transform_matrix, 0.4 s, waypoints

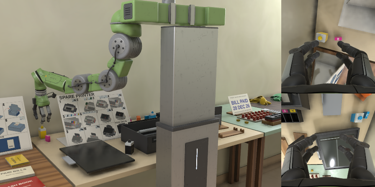R 466 -407 199, 0 0 -100, 100 0 0, 59, tips 18 -37 146, 18 37 146, -18 36 146, -18 -37 147. L 628 417 133, 21 -6 -98, -96 -17 -20, 48, tips 19 32 146, 18 -32 146, -18 -32 146, -18 32 146. Base. Camera -1056 900 567, 81 -56 -17, -57 -82 0
right matrix: 0.000 1.000 0.001 0.466 1.000 0.000 -0.002 -0.407 -0.002 0.001 -1.000 0.199; gripper: 0.059; thumb: 0.018 -0.037 0.146; index: 0.018 0.037 0.146; middle: -0.018 0.036 0.146; ring: -0.018 -0.037 0.147
left matrix: 0.157 -0.964 0.213 0.628 -0.983 -0.174 -0.064 0.417 0.099 -0.199 -0.975 0.133; gripper: 0.048; thumb: 0.019 0.032 0.146; index: 0.018 -0.032 0.146; middle: -0.018 -0.032 0.146; ring: -0.018 0.032 0.146
base: 0.000 0.000 0.000

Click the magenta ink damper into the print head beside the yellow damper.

right matrix: 0.000 1.000 0.000 0.466 1.000 0.000 -0.002 -0.407 -0.002 0.000 -1.000 0.199; index: 0.018 0.038 0.146; middle: -0.018 0.037 0.146; ring: -0.018 -0.038 0.147
left matrix: 0.234 -0.944 0.233 0.599 -0.961 -0.261 -0.092 0.416 0.147 -0.202 -0.968 0.071; ring: -0.018 0.031 0.146
